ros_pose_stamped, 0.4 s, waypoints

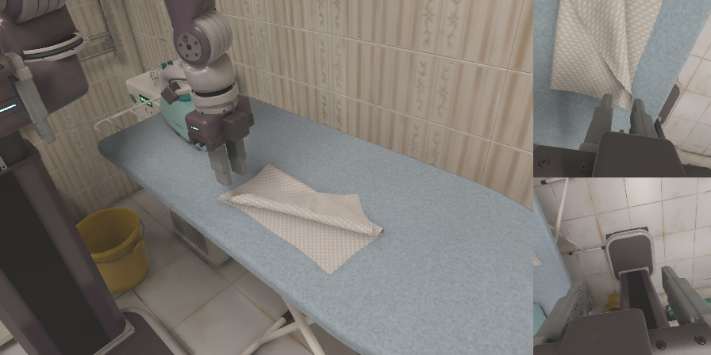R 346 26 1134, 0 0 -100, 0 -100 0, 94. L 343 311 942, 1 0 -100, 10 -99 0, 25. Camera 830 1 1336, -64 50 -59, 68 73 -11
right_pose: {position: {x: 0.3462, y: 0.0262, z: 1.1340}, orientation: {x: 1.000, y: 0.000, z: 0.001, w: 0.001}}
right_gripper: {position: 0.0940}
left_pose: {position: {x: 0.3427, y: 0.3111, z: 0.9424}, orientation: {x: -0.999, y: -0.051, z: -0.004, w: 0.001}}
left_gripper: {position: 0.0248}

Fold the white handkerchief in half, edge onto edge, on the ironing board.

right_pose: {position: {x: 0.3466, y: 0.0264, z: 1.1339}, orientation: {x: 1.000, y: 0.000, z: 0.000, w: 0.001}}
left_pose: {position: {x: 0.4321, y: 0.3899, z: 0.9572}, orientation: {x: -0.958, y: -0.286, z: -0.001, w: 0.001}}
